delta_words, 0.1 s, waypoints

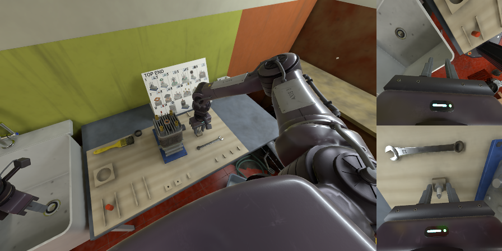R 65 673 482, 0 100 0, -89 0 -45, 36. L -491 528 72, -1 100 -5, 97 0 -24, 30. Base. Head -28 52. Camera 1500, 0 79 61, 100 0 0

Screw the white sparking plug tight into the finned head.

R up 1 away 1 tipaway 0 close 36 L right 0 B500500500 E503500
